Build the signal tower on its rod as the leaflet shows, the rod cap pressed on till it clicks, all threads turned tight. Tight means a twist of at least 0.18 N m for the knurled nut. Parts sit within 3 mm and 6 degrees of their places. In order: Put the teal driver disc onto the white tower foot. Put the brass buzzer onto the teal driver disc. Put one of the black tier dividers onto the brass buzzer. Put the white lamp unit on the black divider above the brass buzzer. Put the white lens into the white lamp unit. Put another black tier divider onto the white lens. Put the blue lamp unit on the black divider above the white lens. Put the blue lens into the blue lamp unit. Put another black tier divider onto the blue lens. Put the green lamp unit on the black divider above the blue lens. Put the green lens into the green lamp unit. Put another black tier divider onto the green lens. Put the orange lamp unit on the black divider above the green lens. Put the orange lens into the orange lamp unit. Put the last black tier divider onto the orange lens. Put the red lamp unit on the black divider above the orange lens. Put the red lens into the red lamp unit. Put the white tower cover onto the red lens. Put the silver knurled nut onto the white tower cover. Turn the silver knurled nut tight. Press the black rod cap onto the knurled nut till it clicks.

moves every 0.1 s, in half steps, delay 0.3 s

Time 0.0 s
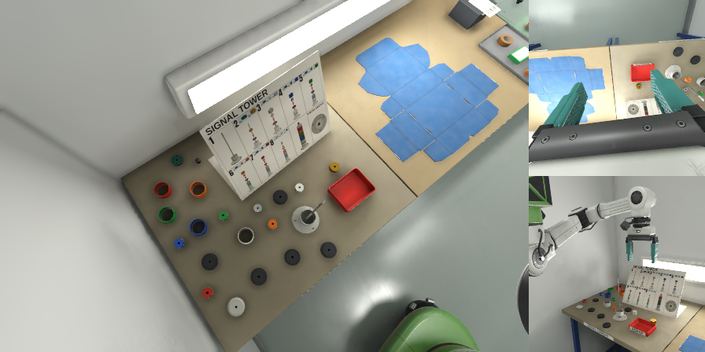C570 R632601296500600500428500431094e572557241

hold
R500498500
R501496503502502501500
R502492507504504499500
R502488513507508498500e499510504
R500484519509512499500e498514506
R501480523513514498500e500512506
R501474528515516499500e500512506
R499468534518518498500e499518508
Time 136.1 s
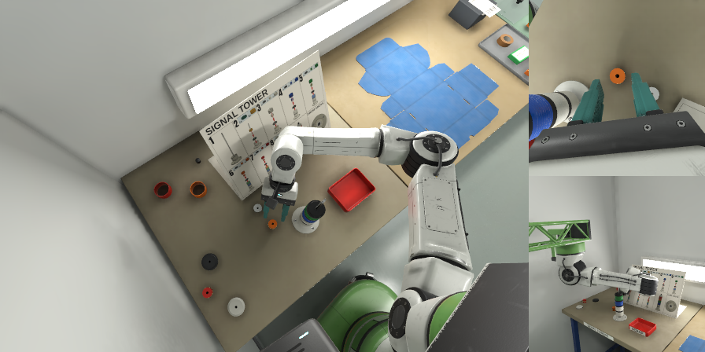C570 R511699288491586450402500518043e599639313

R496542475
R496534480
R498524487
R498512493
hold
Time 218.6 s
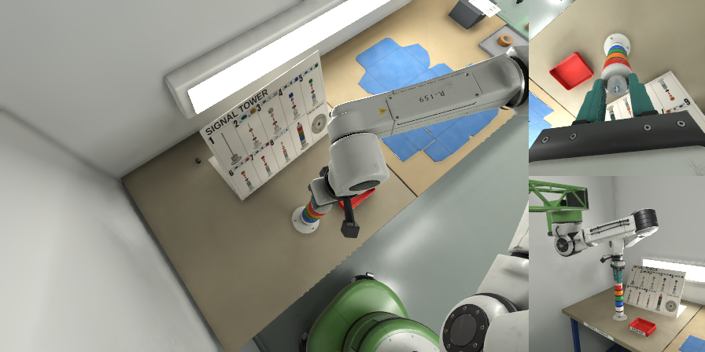C570 R538652289500600500407500463035e613564307

R501500498500416500500
R500500500500458500500
R500500500500488500500
hold
R500498500500500500465
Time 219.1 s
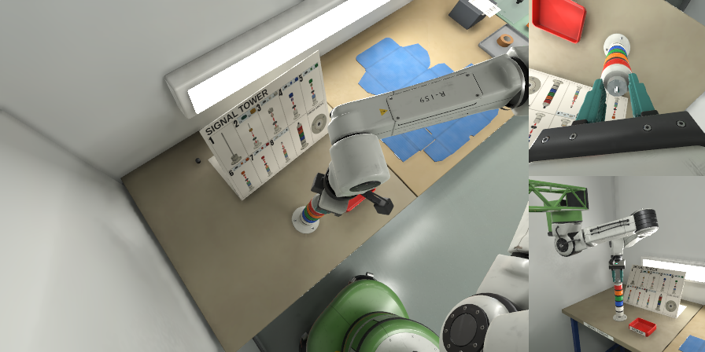C570 R538652288500600500474500404035e613564307

hold
hold
hold
hold
R500500500
R500500500500524500500
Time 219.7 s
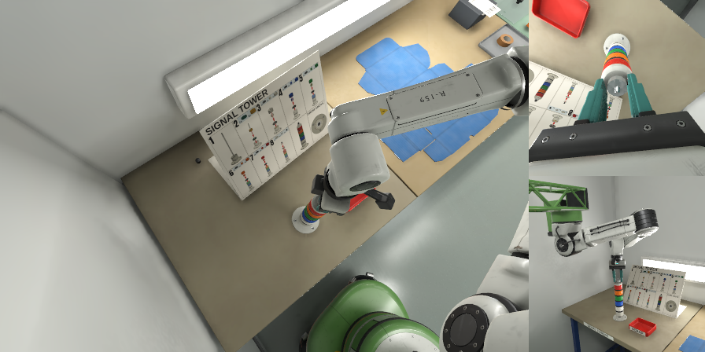C570 R538652288500600500479500402028e613564307

R500500500500566500500
R500500500500596500500
R500500500500606500500
R500500500500608500500e500506500
R500500500500608500500
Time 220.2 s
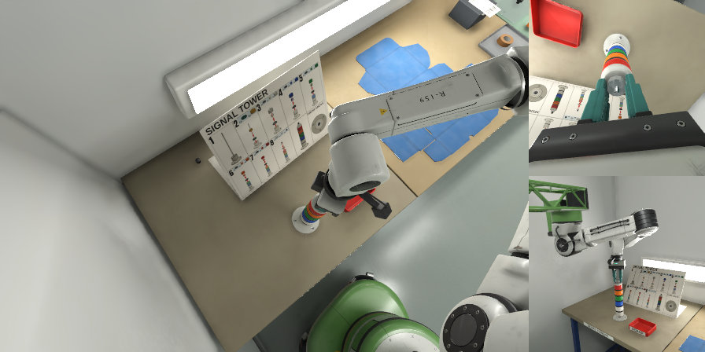C570 R538652288500600500450500413027e613564307

R500500500500608500500
R500500500500608500500
R500500500500608500500
R500500500500608500500
R500500500500606500500
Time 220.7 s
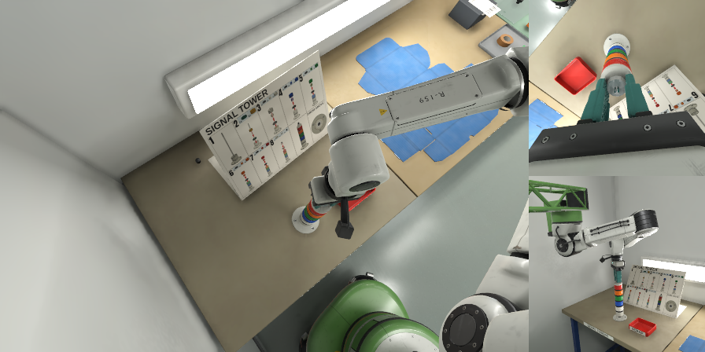C570 R538652288500600500400500493027e613565307

R500500500500606500500
R500500500500608500500
R500500500500608500500
R500500500500608500500
R500500500500608500500
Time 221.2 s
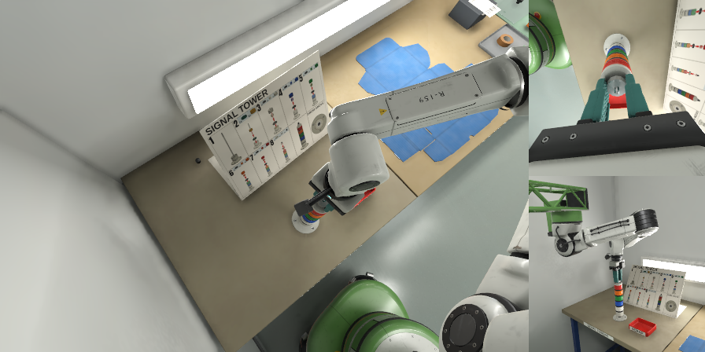C570 R538652288500600500438500579027e613564307

R500500500500608500500
R500500500500608500500
R500500500500608500500
R500500500500608500500
R500500500500608500500
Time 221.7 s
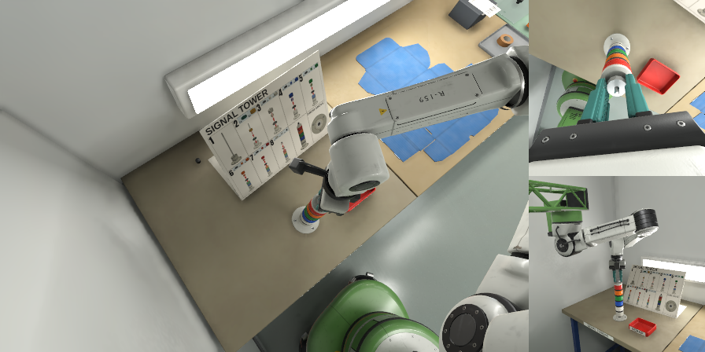C570 R538652288500600500532500595027e613564307

R500500500500606500500
R500498500500606500500e500504500
R500498500500608500500
R500498500500608500500
R500498500500608500500
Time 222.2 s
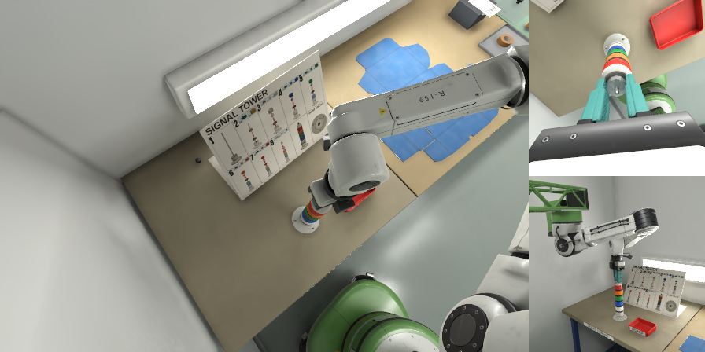C570 R538652288500600500596500527027e612563307

R500498500500608500500
R500498500500608500500
R500498500500584500500
R500498500500542500500
R500498500500512500500
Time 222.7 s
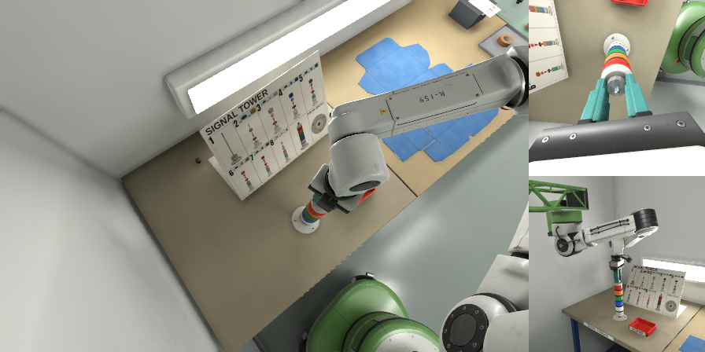C570 R538653288500600500576500435027e613564307

hold
hold
hold
hold
R500500500
hold
hold
R500500500500500500510
R500500500500500500508
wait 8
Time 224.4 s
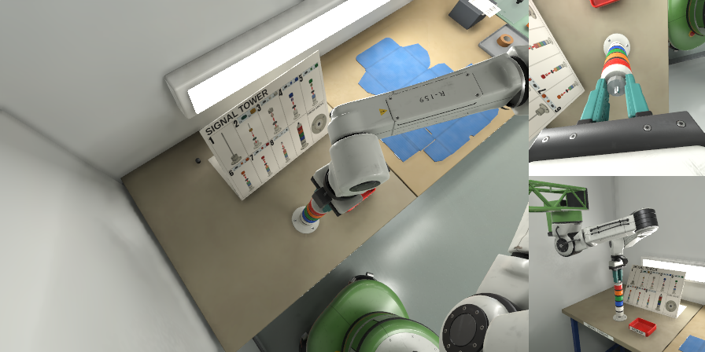C570 R538653288500600500554500416027e613563307

R500500500500476500500
R500500500500434500500
R500500500500404500500
R501500498500394500500
R501498498500394500500
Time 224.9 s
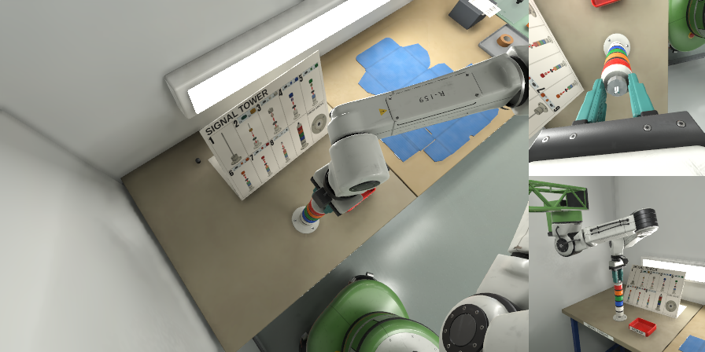C570 R538653289500600500559500419035e613564307

R500498500500394500500
R500500500500392500500
R500500500500392500500
R500500500500392500500
R500498500500392500500
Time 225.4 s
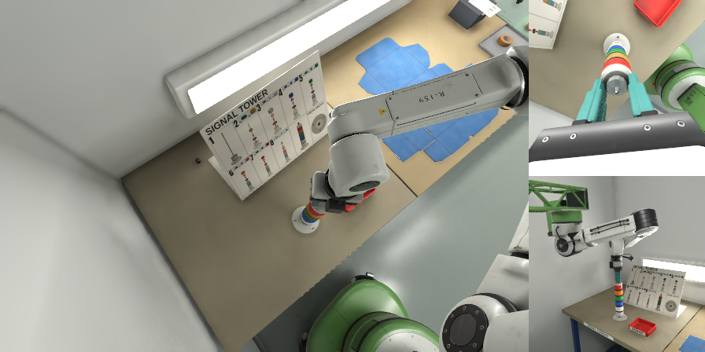C570 R538653288500600500600500499035e613564307

R500500500500392500500
R500500500500392500500
R500500500500394500500
R500498500500394500500
R501498498500392500500
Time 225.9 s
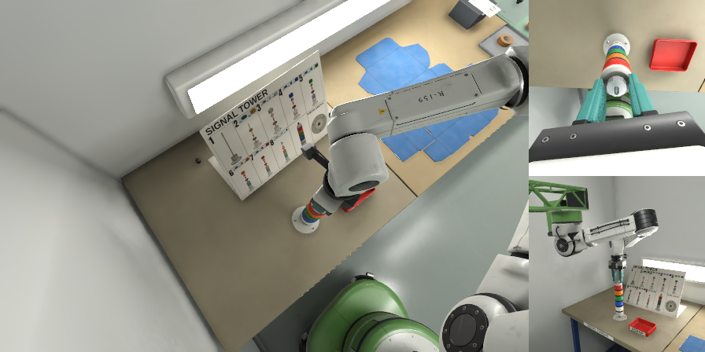C570 R538653289500600500556500583035e612564307

R501500498500392500500
R500500500500392500500
R500500500498392499500
R500498500498392499500
R500500500500394500500
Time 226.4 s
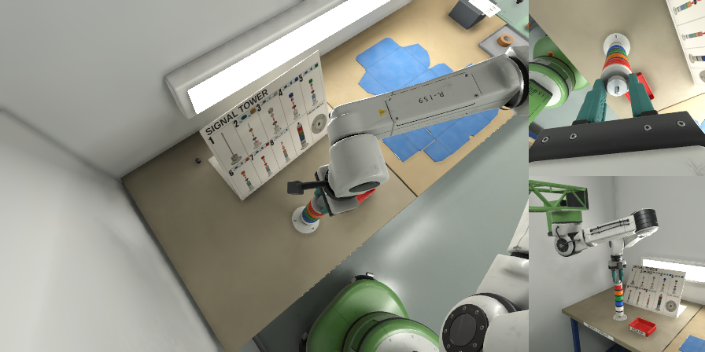C570 R538653288500600500463500593035e612564307

R500500500500394500500
R500500500500392500500
R500498500500392500500
R500498500500392500500
R500500500500392500500
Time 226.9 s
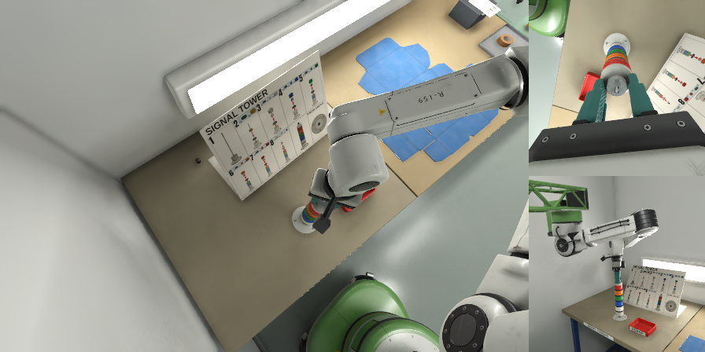C570 R538653289500600500402500521035e612564307

R500500500500392500500
R501500498500392500500
R501500498500394500500
R500500500500416500500
R500498500501458498500
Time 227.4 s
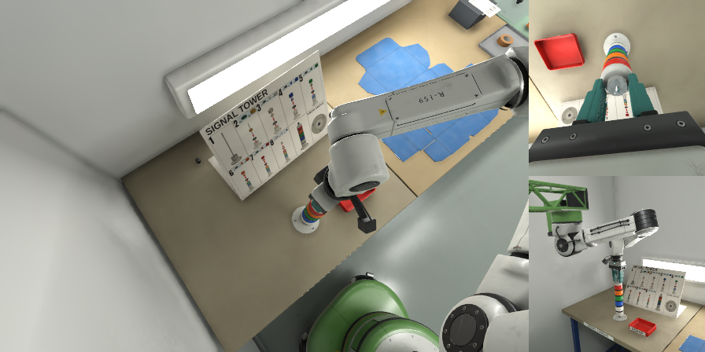C570 R538653289500600500429500430035e613564307

hold
hold
R500500500500500500465
hold
hold
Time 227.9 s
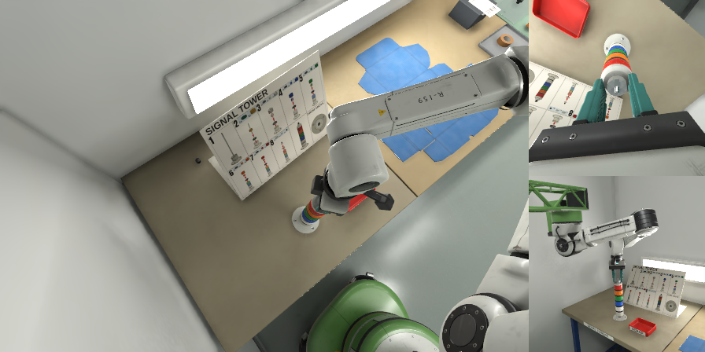C570 R538653288500600500479501402035e612564307

hold
hold
hold
R500500500500524500500
R500500500500566500500
R500500500500596500500
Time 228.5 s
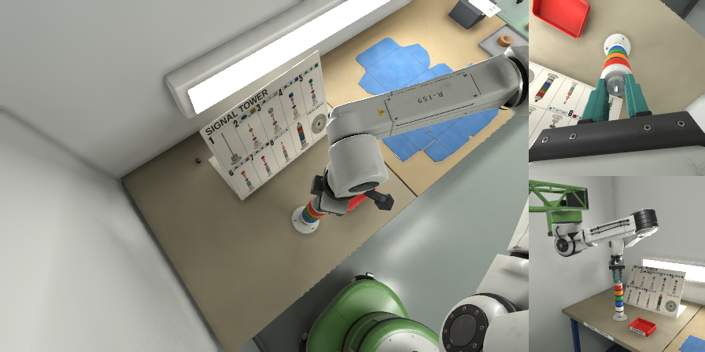C570 R538653288500600500479501402027e612564307

R500500500499606502500
R500500500499606502500
R500500500500606500500
R500500500500608500500
R500500500500608500500
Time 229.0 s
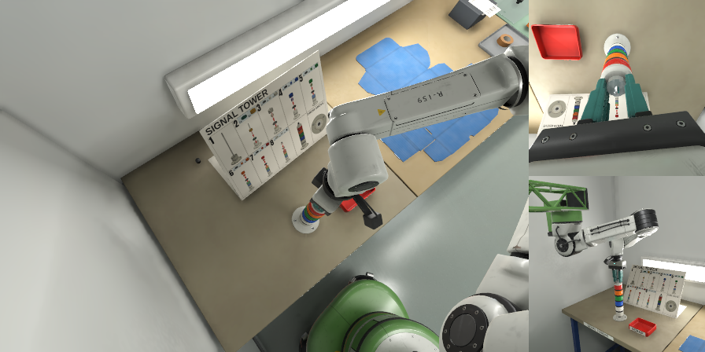C570 R538653288500600500427500431026e612564307

R500500500500608500500
R500498500500608500500
R500498500500608500500
R500498500502608501500e500504500
R500498500502608501500
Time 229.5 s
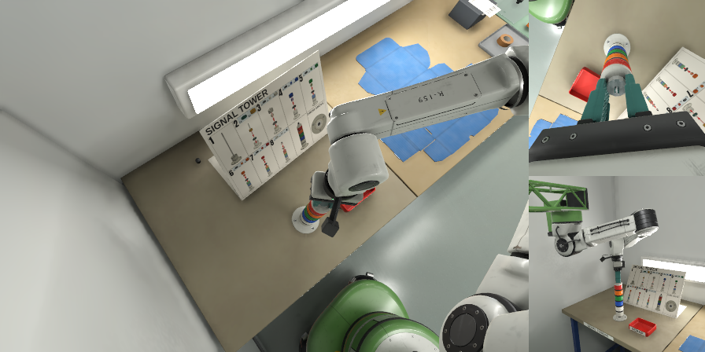C570 R538653288500600500402500522026e612564307

R500498500500608500500
R500498500500608500500
R500498500500608500500
R500498500500608500500
R500498500500608500500
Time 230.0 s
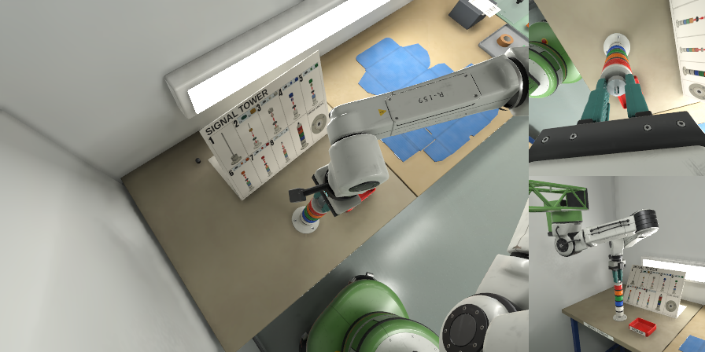C570 R538653288500600500464500593026e613564307

R500498500500606500500
R500498500500606500500
R500498500500608500500
R500498500500608500500
R500498500500608500500
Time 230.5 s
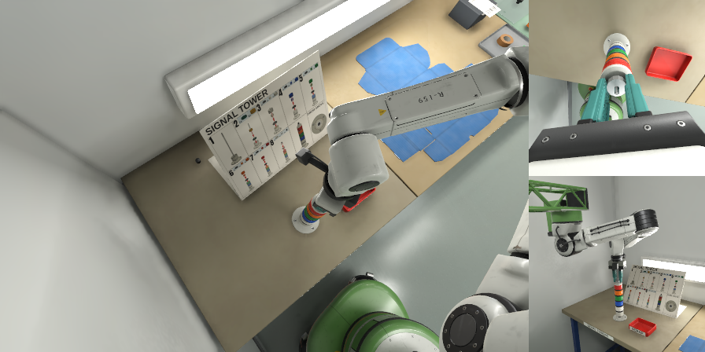C570 R538653288500600500558500582026e613564307

R500498500500608500500
R500498500500608500500
R500498500500608500500
R500498500500608500500
R500498500501608498500
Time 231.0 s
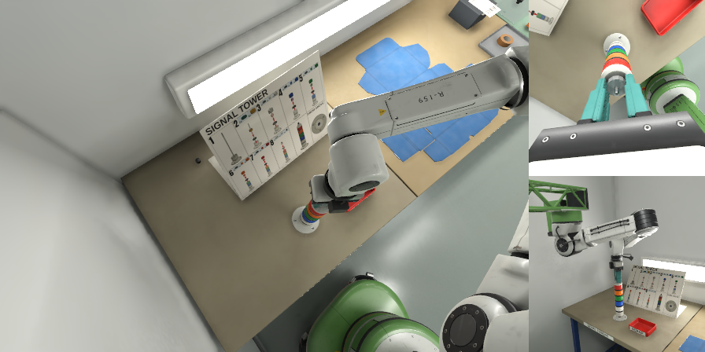C570 R538653288500600500600500497026e613564307

R500498500501584498500
R500498500500542500500
R500498500500512500500
hold
hold
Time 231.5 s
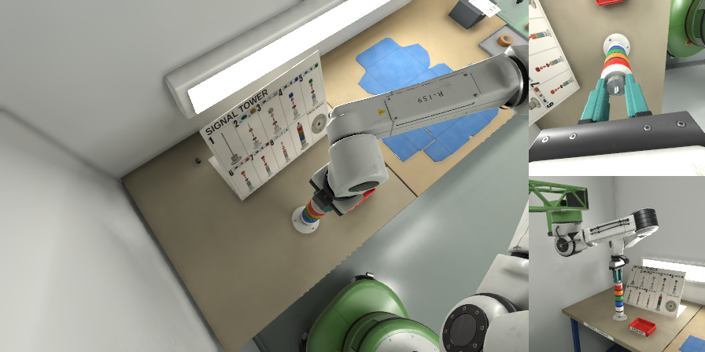C570 R538653288500600500558500419026e612563307

R500498500500500500510
R500498500500500500509
hold
hold
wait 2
R500500500500476500500
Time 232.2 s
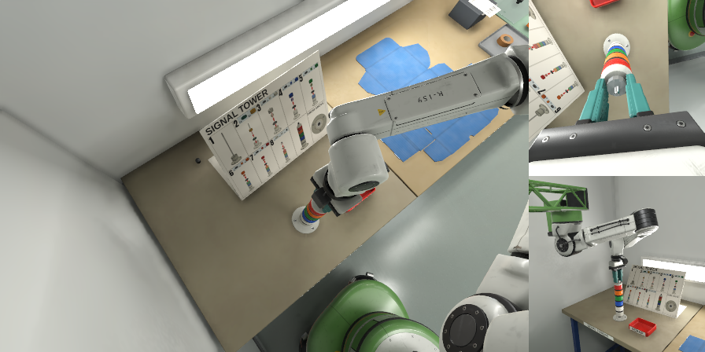C570 R538653288500600500554500416033e612563307

R500500500500434500500
R500500500500404500500
R500498500500394500500
R500498500500392500500
R500500500500392500500
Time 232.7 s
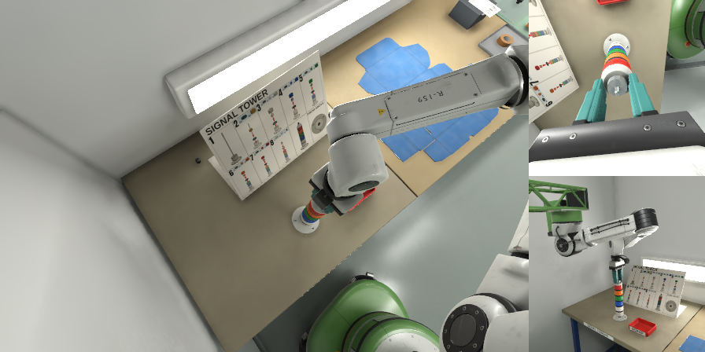C570 R538653289500600500570500429035e612563307

R501500498500392500500
R501500498500394500500
R500498500500394500500
R500498500500392500500
R500500500500392500500
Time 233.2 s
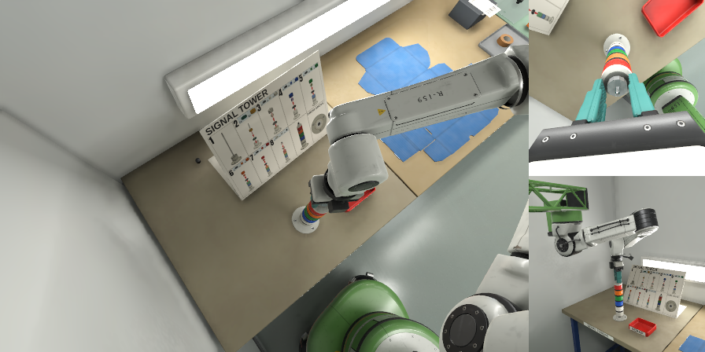C570 R538653288500600500598500519035e612564307

R500500500500392500500
R500500500500392500500
R500498500500392500500
R500498500498392499500
R500500500498394499500
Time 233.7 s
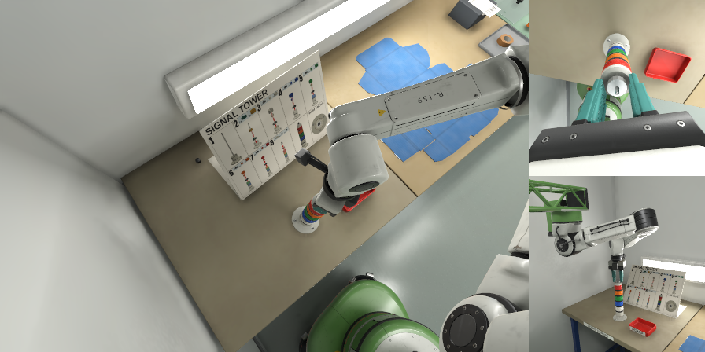C570 R538653288500600500539500592035e612564307

R500500500500394500500
R500500500500392500500
R501498498500392500500
R501500498500392500500
R500500500500392500500
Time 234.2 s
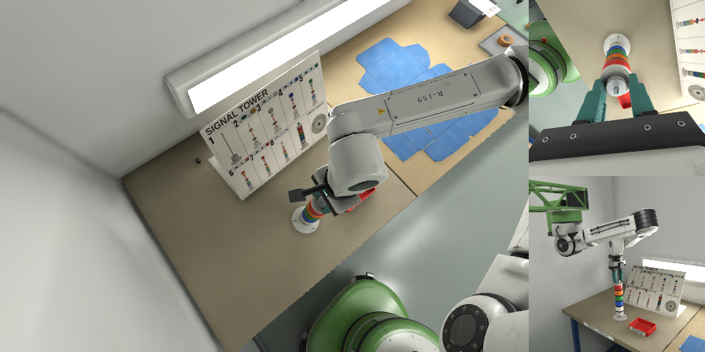C570 R538653289500600500446500584035e612564307

R500500500500392500500
R500498500500394500500
R500498500500394500500
R500500500498392499500
R500500500498392499500
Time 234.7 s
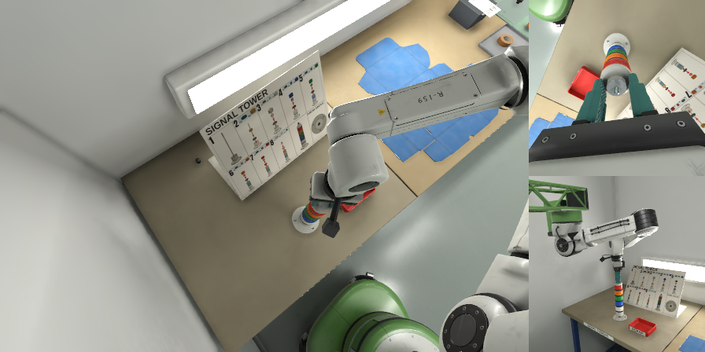C570 R538653288500600500400500501035e612564307

R500500500500392500500
R500500500500392500500
R500500500500416500500
R500498500500458500500
hold
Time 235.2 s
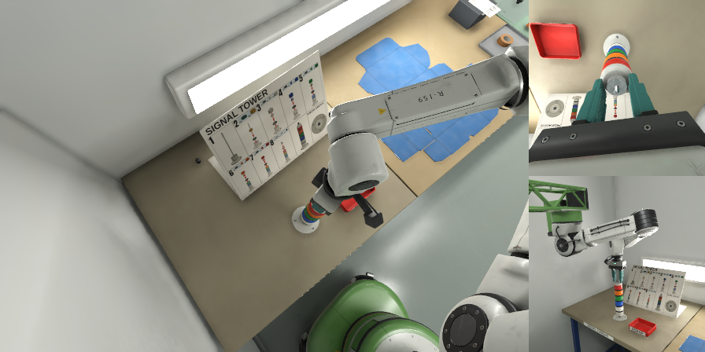C570 R538653289500600500444500417035e613564307

hold
R501500498500500500465
hold
R500500500
hold
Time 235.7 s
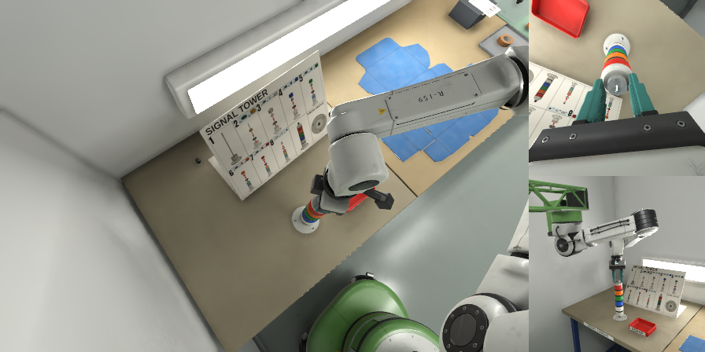C570 R538653289500600500479500402035e613564307

hold
hold
R500500500500524500500
R500500500500566500500
R500500500502596501500
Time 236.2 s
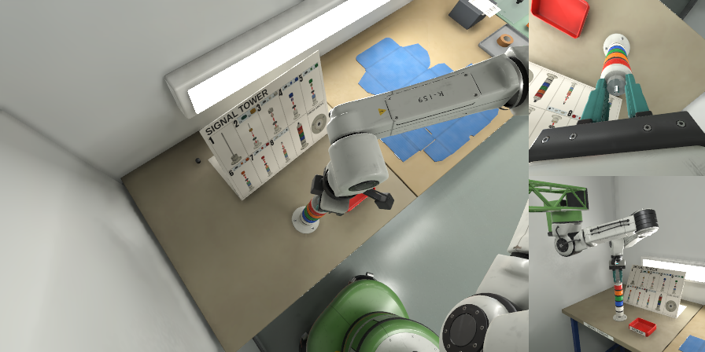C570 R538653288500600500479500402027e612564307

R500500500502606501500
R500500500500608500500
R500500500500608500500
R500500500500608500500
R500500500500608500500
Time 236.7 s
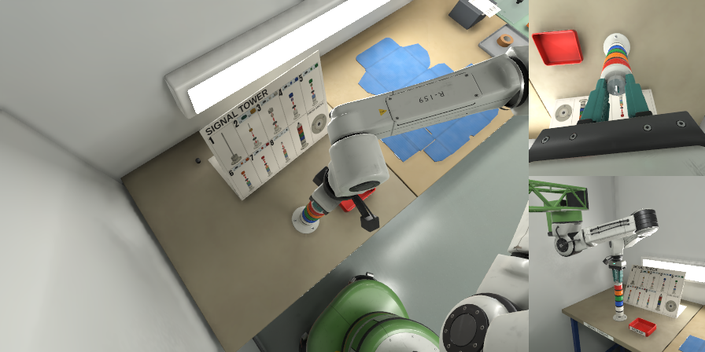C570 R538653289500600500421500439027e613564307

R500500500500606500500
R500500500500606500500
R500500500500608500500
R500498500500608500500
R500498500500608500500
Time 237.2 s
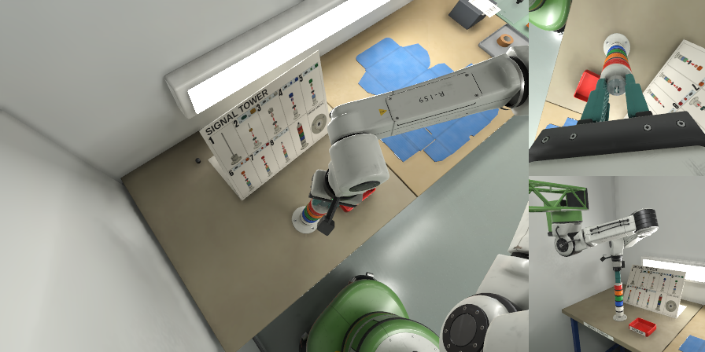C570 R538653289500600500405500531027e613564307

R500498500500608500500e500506500
R500498500500608500500
R498498499500608500500
R498498499500608500500
R498498499500608500500
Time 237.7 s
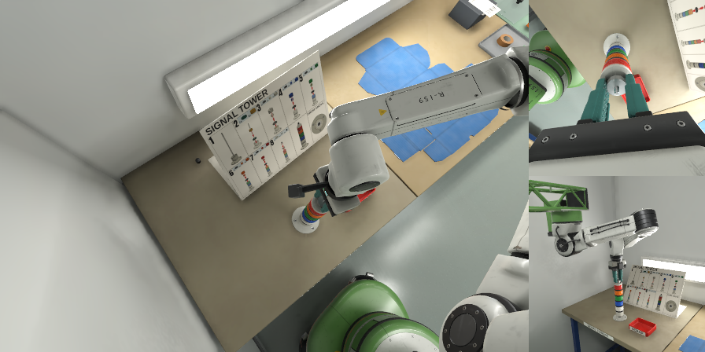C570 R538653288500600500474500596027e613564307

R500498500500608500500
R500498500500608500500
R500498500500608500500
R500498500500608500500
R499498502500608500500
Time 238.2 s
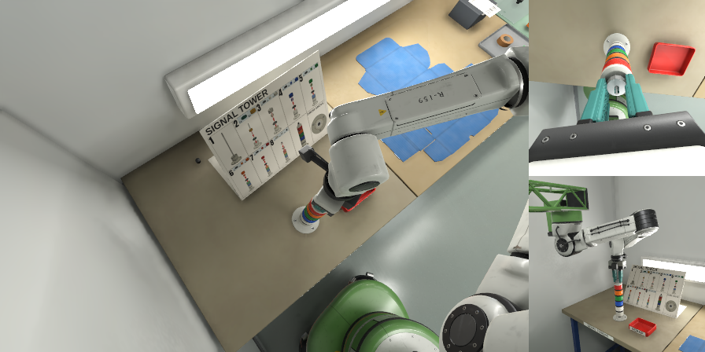C570 R538653288500600500566500575027e613564307

R499498502500606500500
R499498502500606500500
R500498500502608501500
R500498500503608499500
R500498500500608500500
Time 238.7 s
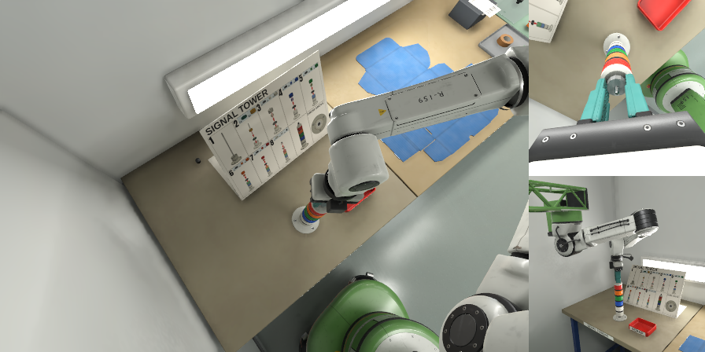C570 R538653288500600500599500488027e613564307

R500498500500584500500
R500498500500542500500
R500498500500512500500
hold
hold
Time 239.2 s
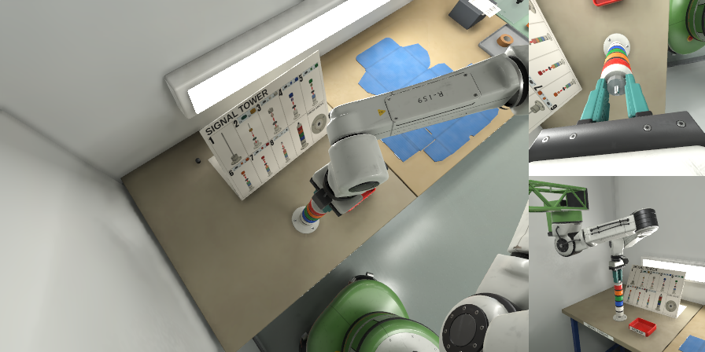C570 R538653288500600500556500417027e612563307

R500498500500500500510
R500498500500500500508
hold
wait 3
R502500501500476500500
R500500500500434500500
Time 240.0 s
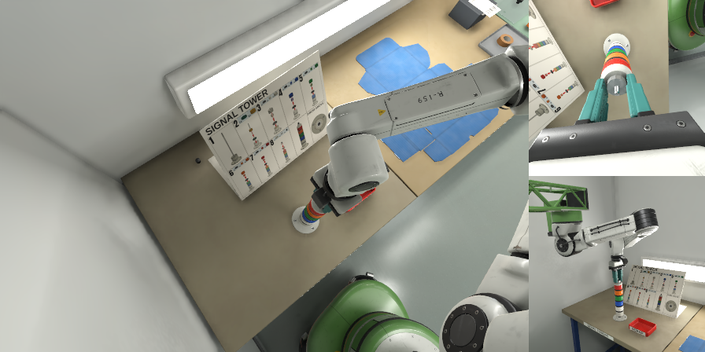C570 R538653288500600500554500416035e612563307

R500500500500404500500
R500498500500394500500
R500498500500394500500
R500500500500392500500
R500500500500392500500
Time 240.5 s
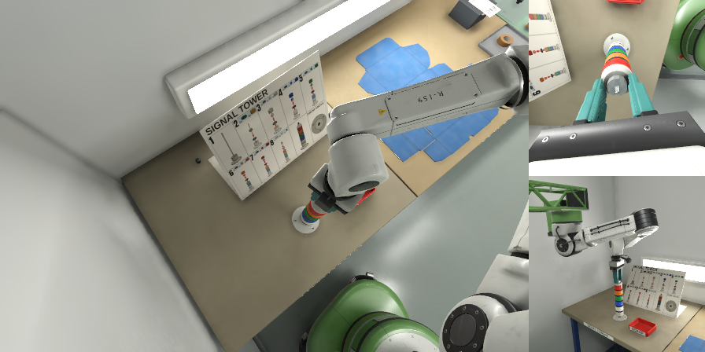C570 R538653288500600500583500444035e612563307

R501500498500392500500
R501498498500392500500
R500498500500392500500
R500500500500394500500
R500500500500394500500
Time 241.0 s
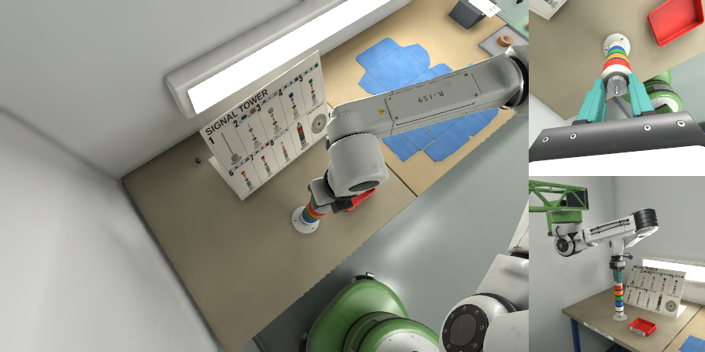C570 R538653288500600500593500537035e612564307

R500500500500392500500
R500498500500392500500
R500500500500392500500
R500500500500392500500
R500500500498392499500
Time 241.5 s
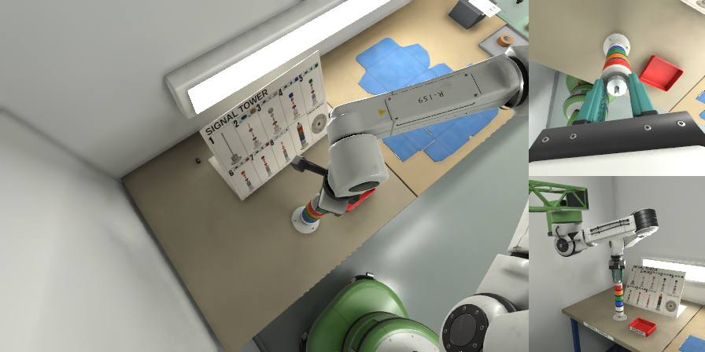C570 R538653289500600500521500598035e612564307

R501498498498394499500
R501498498500394500500
R500500500500392500500
R500500500500392500500
R500500500500392500500
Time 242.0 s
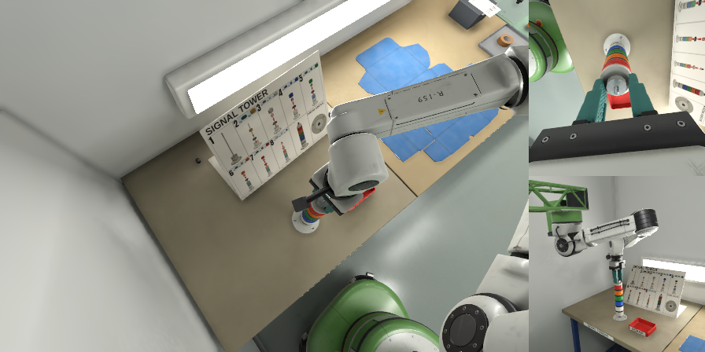C570 R538653288500600500430500572035e612564307

R500498500500392500500
R500500500500392500500
R500500500500394500500
R500500500500394500500
R500498500500392500500
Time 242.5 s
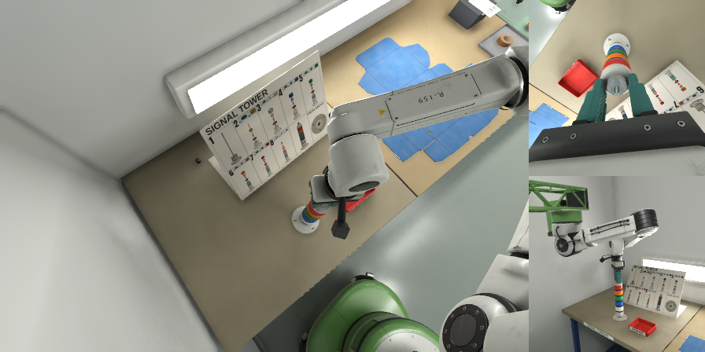C570 R538653288500600500402500481035e612564307

R500498500500392500500
R501500498500416500500
R501500498500458500500
hold
hold
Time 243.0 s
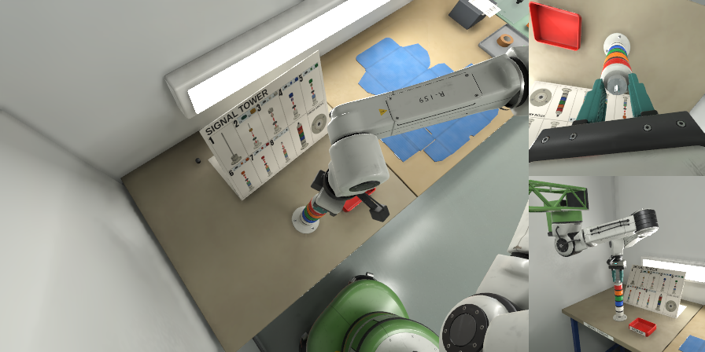C570 R538653289500600500461500408035e613564307

R500500500501500498465
hold
R500500500500500500500
hold
hold
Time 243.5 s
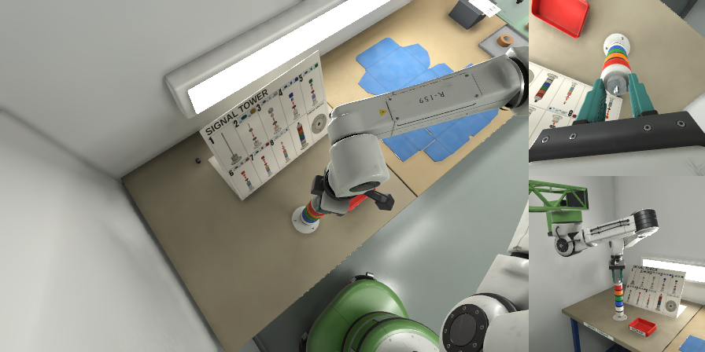C570 R538653288500600500479500402035e612564307

hold
R500498500500524500500
R500498500500564500500
R500498500500594500500
R500498500500604500500
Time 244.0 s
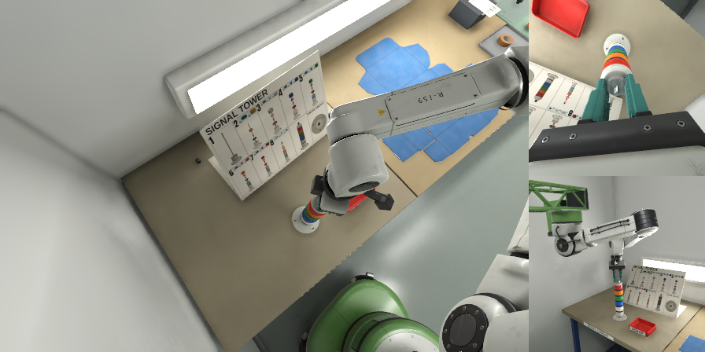C570 R538653288500600500479500402026e612564307

R500498500500604500500
R500498500500606500500
R500498500500606500500
R500498500500606500500
R500498500502606501500
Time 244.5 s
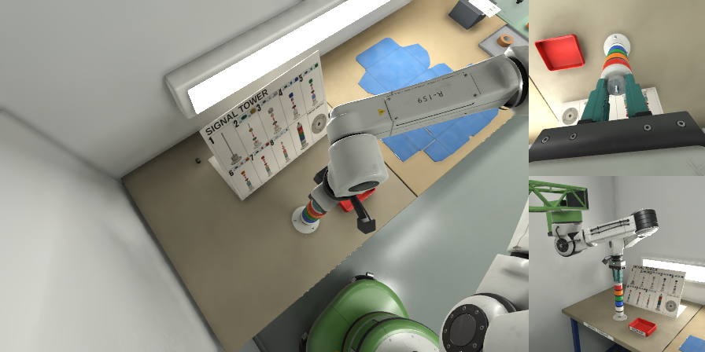C570 R538653288500600500416500445026e612564307

R500498500502606501500e500504500
R500498500500604500500
R500498500500606500500
R500498500500606500500
R500498500500606500500
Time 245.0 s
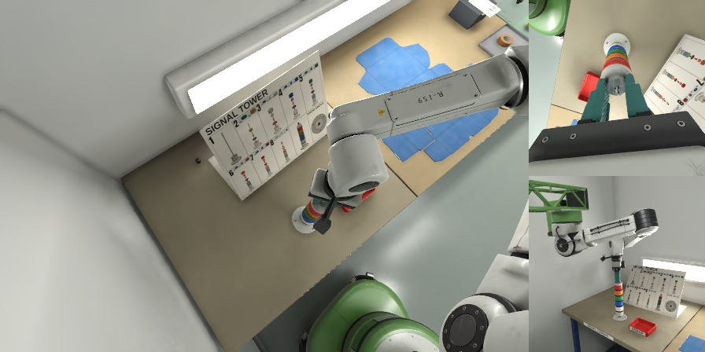C570 R538653288500600500407500538026e612564307

R500498500500606500500
R500498500502606501500
R500498500502606501500
R500498500500604500500
R500498500500604500500
